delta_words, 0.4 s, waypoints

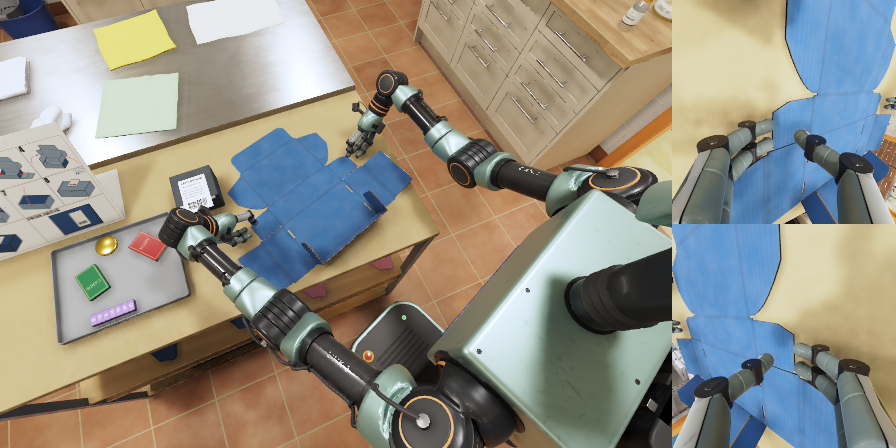R 71 862 639, -42 83 -37, 62 56 55, 21, tips 0 -20 146, 12 18 147, -12 19 147. L -233 861 371, 42 83 37, 62 -56 55, 21, tips 0 20 146, 12 -19 146, -12 -19 147. Base. Camera 1780, 2 91 41, 100 -2 0

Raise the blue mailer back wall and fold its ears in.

R left 10 down 13 near 10 tipaway 0 open 1t500500500i500500500m500500500 L right 8 down 16 away 3 open 1t500500500i500500500m500500500 B500500500
